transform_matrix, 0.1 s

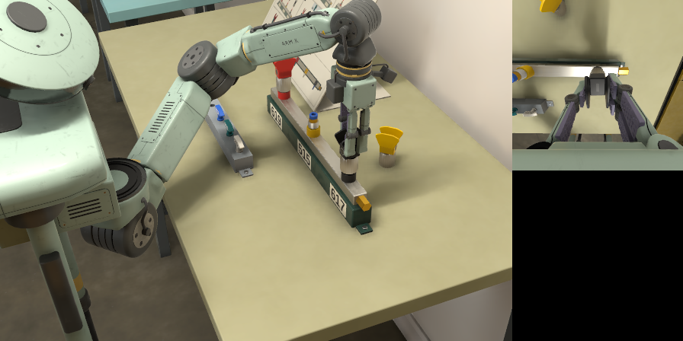R 685 -47 171, 0 0 -100, 0 -100 0, 33. Base. Camera 170 -997 921, 25 75 -61, 94 -35 -5
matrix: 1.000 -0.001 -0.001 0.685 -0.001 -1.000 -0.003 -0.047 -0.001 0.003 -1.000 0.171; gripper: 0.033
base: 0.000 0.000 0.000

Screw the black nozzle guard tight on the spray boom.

matrix: 1.000 -0.012 -0.001 0.685 -0.012 -1.000 -0.003 -0.047 -0.001 0.003 -1.000 0.170; gripper: 0.027
